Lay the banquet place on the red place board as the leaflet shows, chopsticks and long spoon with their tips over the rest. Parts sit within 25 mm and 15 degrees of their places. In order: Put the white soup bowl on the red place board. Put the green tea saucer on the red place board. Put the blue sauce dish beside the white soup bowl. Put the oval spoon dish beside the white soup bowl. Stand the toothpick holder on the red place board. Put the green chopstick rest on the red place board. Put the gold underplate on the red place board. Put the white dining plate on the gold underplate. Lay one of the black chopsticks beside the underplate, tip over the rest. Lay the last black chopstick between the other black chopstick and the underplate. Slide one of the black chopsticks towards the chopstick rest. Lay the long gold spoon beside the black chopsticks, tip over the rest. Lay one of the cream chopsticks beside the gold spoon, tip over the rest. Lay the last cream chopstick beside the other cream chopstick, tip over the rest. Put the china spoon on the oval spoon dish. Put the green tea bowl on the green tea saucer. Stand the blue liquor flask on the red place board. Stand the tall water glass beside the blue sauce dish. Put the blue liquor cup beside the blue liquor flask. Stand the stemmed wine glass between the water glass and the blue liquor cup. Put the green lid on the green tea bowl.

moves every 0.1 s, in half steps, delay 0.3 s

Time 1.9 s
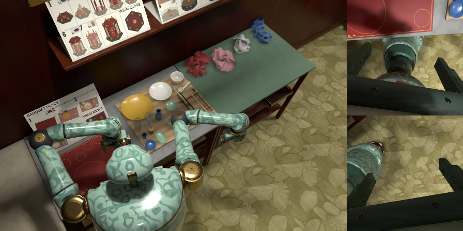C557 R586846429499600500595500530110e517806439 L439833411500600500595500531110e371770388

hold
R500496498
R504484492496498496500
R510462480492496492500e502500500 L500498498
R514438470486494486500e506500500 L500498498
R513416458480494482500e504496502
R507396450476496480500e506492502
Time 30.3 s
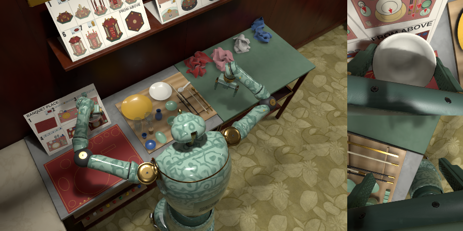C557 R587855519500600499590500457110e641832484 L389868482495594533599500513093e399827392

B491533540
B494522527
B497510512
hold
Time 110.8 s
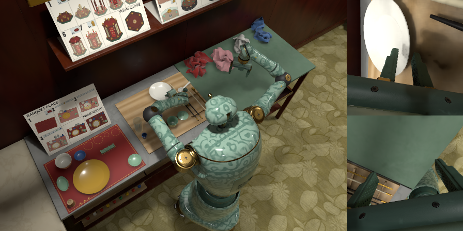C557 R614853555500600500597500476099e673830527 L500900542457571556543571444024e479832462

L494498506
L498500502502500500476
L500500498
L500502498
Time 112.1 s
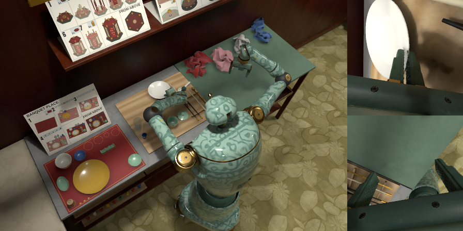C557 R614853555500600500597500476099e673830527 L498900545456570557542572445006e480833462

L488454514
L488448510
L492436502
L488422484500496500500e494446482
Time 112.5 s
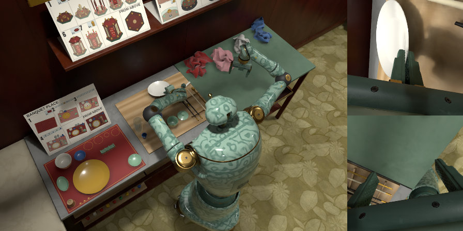C557 R614853555500600500597500476099e673830527 L497893547457570557542571444003e479830462

L477414466500490500500
L465420447502484502500
L453432431502480502500
L445448419500478502500
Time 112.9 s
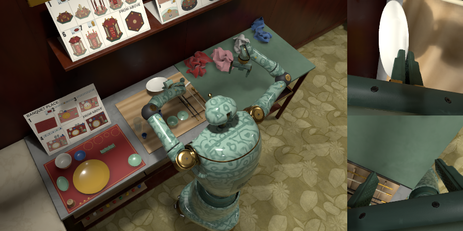C557 R614853555500600500597500476099e673830527 L494879545456571555544570444003e478823459

L443460411500476500500
L443468409500474500500
L440474407498472502500
L438482405498472502500
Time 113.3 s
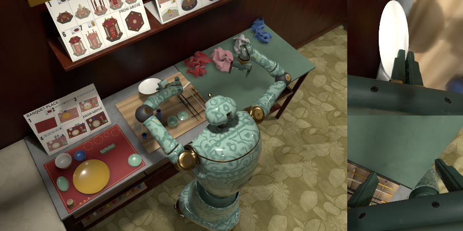C557 R614853555500600500597500476099e673830527 L484866530449571548552571452003e472811448

L438486405500474502500
L440490403500474502500
L440492403500472502500
L440494403500472502500
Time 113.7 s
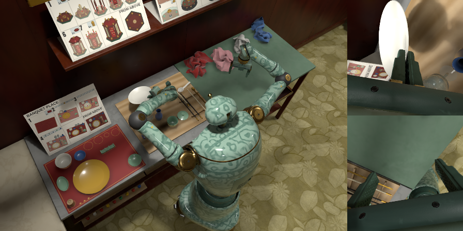C557 R614853555500600500597500476099e673830527 L469861508439571536561570464003e463802430

L440498403498474502500
L440500401498474500500e475514422
L442502403500472500500e467538423
L442504403500472502500e469548422
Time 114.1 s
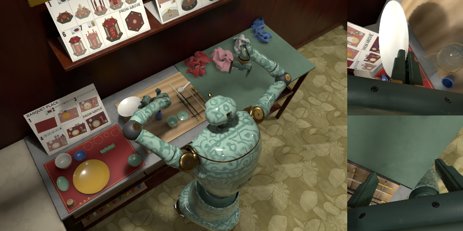C557 R614853555500600500597500476099e673830527 L458860490434571525566570475003e460800418

L442506403498474502500e475552420
L442510401498474502500e483552418
L442510401500472502500e489556418
L442512403500472502500e495558418
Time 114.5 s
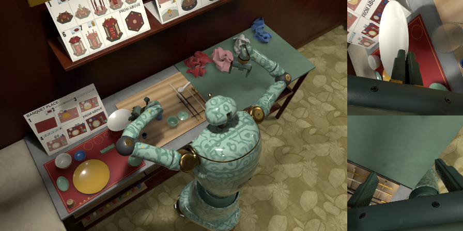C557 R614853555500600500597500476099e673830527 L445861469431572511571570488003e453807401

L442514403498474502500
L444516403498474502500
L446516403498472502500
L446518405498472504500
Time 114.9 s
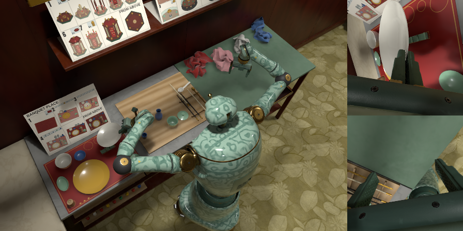C557 R614853555500600500597500476099e673830527 L433864448431572498572569502003e450819383

L444522405498474504500
L446526405498474502500
L446528405500474502500
L451532411500476502500
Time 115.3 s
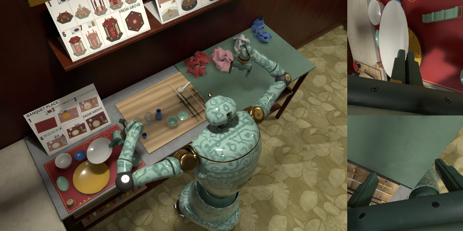C557 R614853555500600500597500476099e673830527 L421868428432572484570570515003e453831367

L457536419498478502500
L467534437498482502500
L477526458498488502500
L490514478
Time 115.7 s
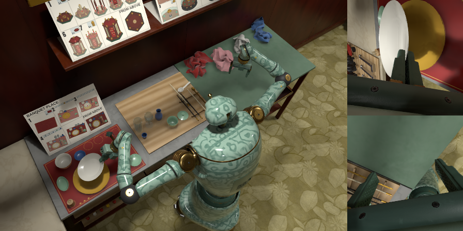C557 R614853555500600500597500476099e673830527 L409875409437572472567569528003e459843355

hold
hold
hold
L502514506500500504500
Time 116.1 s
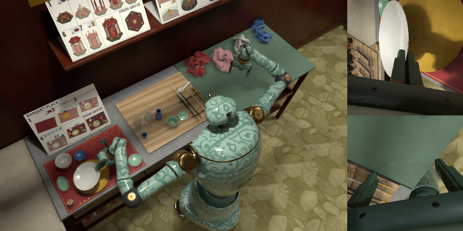C557 R614853555500600500597500476099e673830527 L405881402439572467564570532003e462846351

L504532512
L504540516500500504500
L504540516
L510538512500500502500
L514534510
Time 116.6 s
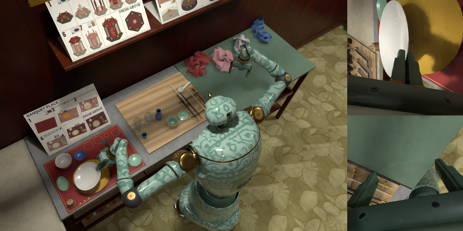C557 R614853555500600500597500476099e673830527 L405885403437571467563571532003e461845352

L516532508500500502500
L514532506
L510530504
L508526502
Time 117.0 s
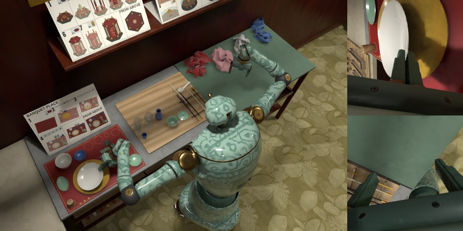C557 R614853555500600500597500476099e673830527 L407893406437570467562571532003e459844354

L504516500
L502508500504500496510
L500504500502500496508
L500500500
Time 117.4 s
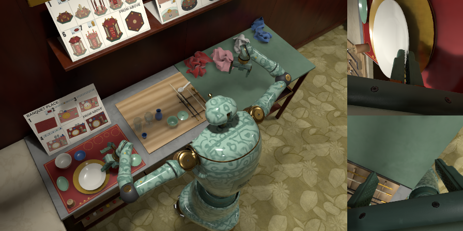C557 R614853555500600500597500476099e673830527 L409899407435568466561573531004e458843357

hold
L502496500502500498507
L502496500
L504496502
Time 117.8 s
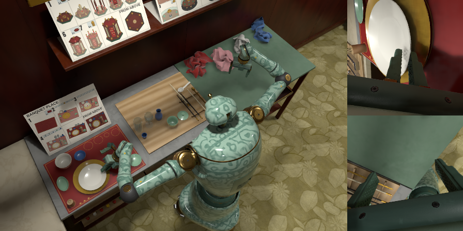C557 R614853555500600500597500476099e673830527 L409900407436570467562572532013e458843356

L508494504
L512492506
L514490506
L516490506
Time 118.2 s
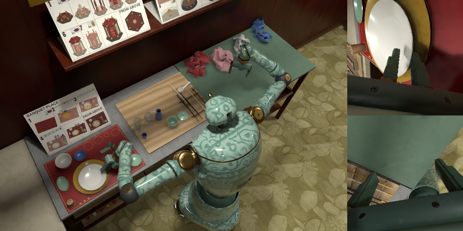C557 R614853555500600500597500476099e673830527 L410900407437570467562571533020e458843356

L510494504
L504498502
hold
hold
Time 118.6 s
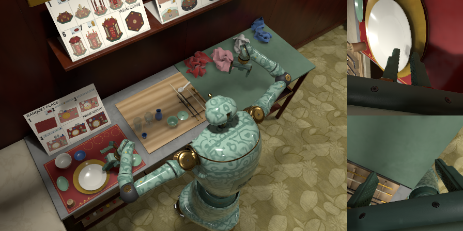C557 R614853555500600500597500476099e673830527 L413898409437570468562571532020e458843356

L510476508
L522454518502498498540
L545446537504498494500
L563450553504498490500
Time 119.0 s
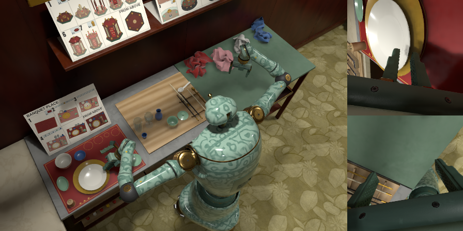C557 R614853555500600500597500476099e673830527 L413897409437570467562571532020e457843357

L575456563506496488500
L579462567506496488500
L583468569506498488500
L583472571508496486500
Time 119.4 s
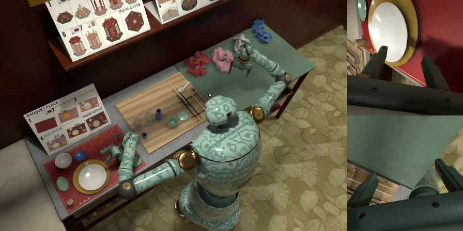C557 R614853555500600500597500476099e673830527 L422888416440574469565568534060e455839361

L585478571508496486500
L585480571506496486500
L585482571506498486500e497456592
L585482571508498486500
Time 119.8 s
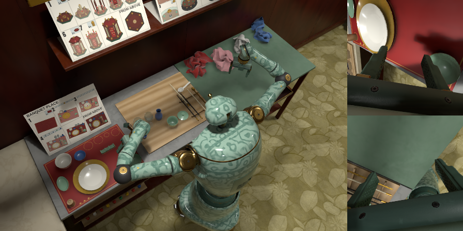C557 R614853555500600500597500476099e673830527 L440881431447580472570560539060e449828377

L587484571510496486500
L587486571510496486500
L587488571508498486500
L587490573508498486500
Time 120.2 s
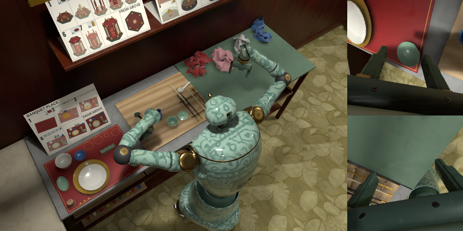C557 R614853555500600500597500476099e673830527 L458877446455586474574551543060e449817397

L587490573508498486500e523488580
L589490573510498486500
L587492573510498486500
L587494573510496486500
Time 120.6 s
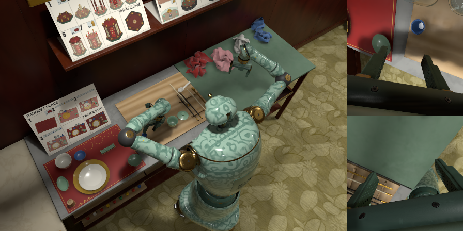C557 R614853555500600500597500476099e673830527 L476874461464591478578542547060e454810416

L587494573510496486500e537506571
L589496573510498486500
L587498573510498486500
L589498575510498486500
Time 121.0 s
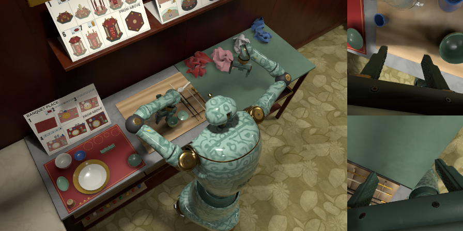C557 R614853555500600500597500476099e673830527 L495872477473595483580532551060e462807433

L589498575510498486500
L587500573510498486500e553522559
L587504573512498486500
L587508573512498488500
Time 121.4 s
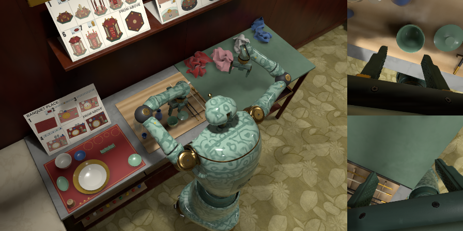C557 R614853555500600500597500476099e673830527 L514871493483598488582521554060e473809448

L585510571510496488500
L579514567510496488500
L563516551510498490500
L543516533506500494500
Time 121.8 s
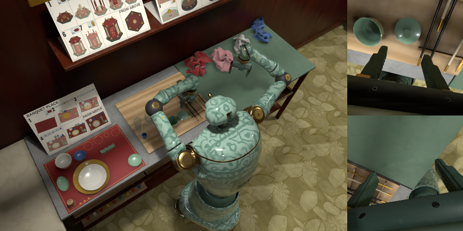C557 R614853555500600500597500476099e673830527 L535872510493600495582509556060e489814463

L520508518504500496500
L506502506
hold
hold
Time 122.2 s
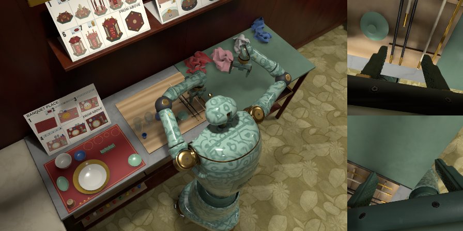C557 R614853555500600500597500476099e673830527 L546875519499600498582502558060e497818468

L500524494502500500460
L498550490
L496566488500502498500
L498570490e484550504
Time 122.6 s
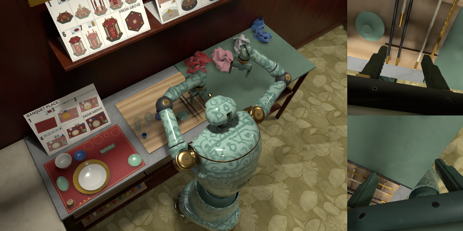C557 R614853555500600500597500476099e673830527 L547876520500600500582500558057e496820468

L500562494e490546504
L500550498502500500500e496536504
L500536498
L500530498
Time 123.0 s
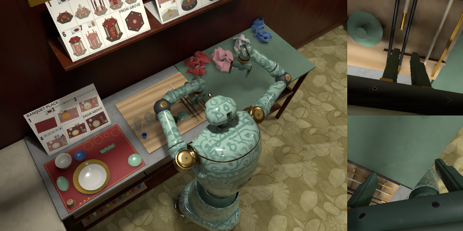C557 R614853555500600500597500476099e673830527 L547889518500600500582500557020e494827469

L500526498
L500522498
L502512498
L502504500
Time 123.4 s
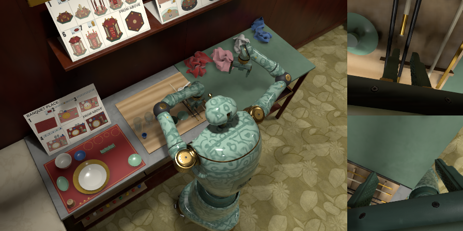C557 R614853555500600500597500476099e673830527 L546899518500600500582499557020e493834470

hold
hold
L500498498500500500480
hold
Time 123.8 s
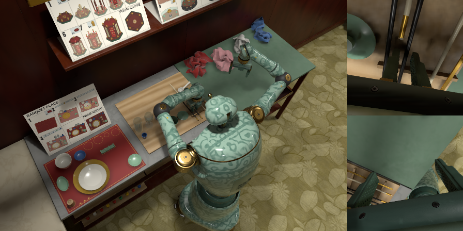C557 R614853555500600500597500476099e673830527 L547901518500600501582499557020e493835470

hold
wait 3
L496474496
L490448490
L474430476
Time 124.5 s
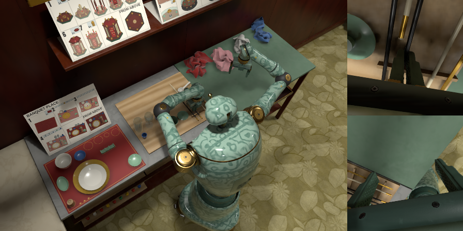C557 R614853555500600500597500476099e673830527 L546901518500600500582499557006e493835470

L457424463
L445426451
L437436443
L429448439500500502500
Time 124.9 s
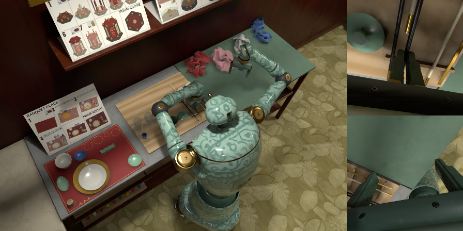C557 R614853555500600500597500476099e673830527 L544892516500600501582499557006e489828467

L425456435e433472431
L425462433e435482427
L423468431e441484423
L423472431498500502500e445486417
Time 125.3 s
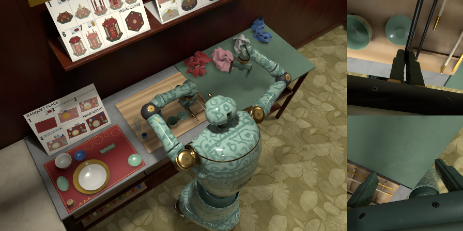C557 R614853555500600500597500476099e673830527 L530878504500600502582499557006e476818456

L421476429e447492409
L421480429e450498405
L421484427500500502500e456506401
L419488427e464512399
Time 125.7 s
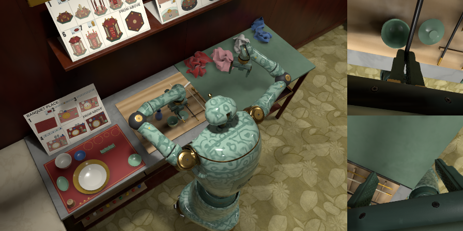C557 R614853555500600500597500476099e673830527 L514871490500600503582499557006e462815438

L419492429e470518398
L419496429
L419498427498500502500
L419500427
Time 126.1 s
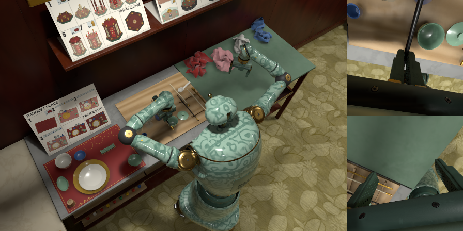C557 R614853555500600500597500476099e673830527 L497867475499600504582499557006e452816416

L419504427500500502500
L419508427
L421512427
L421518429
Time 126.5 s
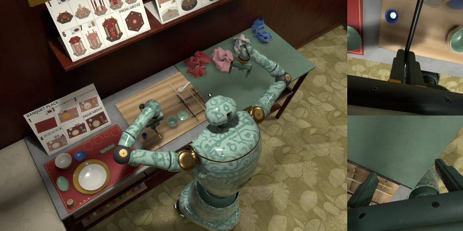C557 R614853555500600500597500476099e673830527 L479867460499600504582499557006e448822394

L419522429500500502500
L421526429
L423530429
L425536431498498504500
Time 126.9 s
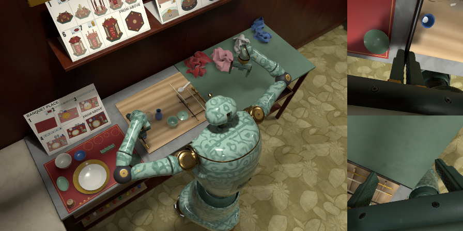C557 R614853555500600500597500476099e673830527 L459870443498600505582499557006e452833368

L425544433
L429554437500500502500
L433562441
L443568447e526520470
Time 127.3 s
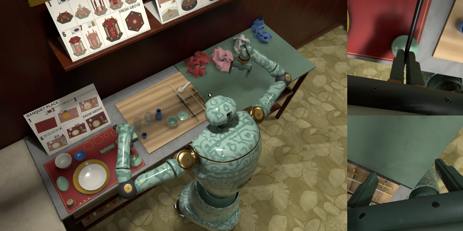C557 R614853555500600500597500476099e673830527 L445876430497600505582499557006e457838358

L453572455500500502500e520518478
Re498502504 L468562471e512514486
L482546480
L492524490500500502500
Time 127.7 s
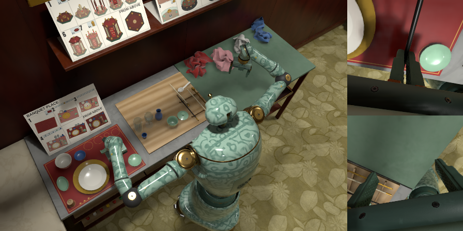C557 R614853555500600500597500476099e673830527 L431889418497600505582499557006e462842350

L498508496
hold
hold
L504510502
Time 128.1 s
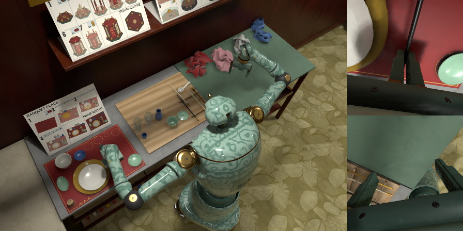C557 R614853555500600500597500476099e673830527 L426899414496600506582500557006e464844348

L506520504
L506524504
L504522504
L502518502
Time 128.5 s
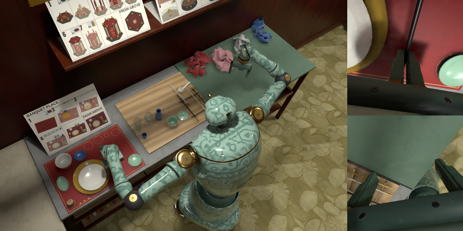C557 R614853555500600500597500476099e673830527 L426901414496600505582500557006e464844348

L502514500
L502508500
L502504500500500500510
L500502500500500500504
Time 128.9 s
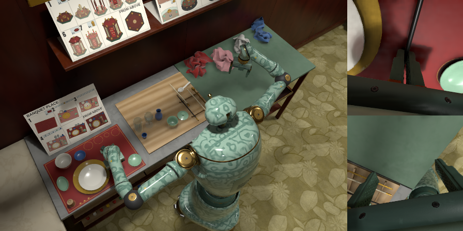C557 R614853555500600500597500476099e673830527 L427905415496600506582500557006e464844348

hold
hold
hold
hold
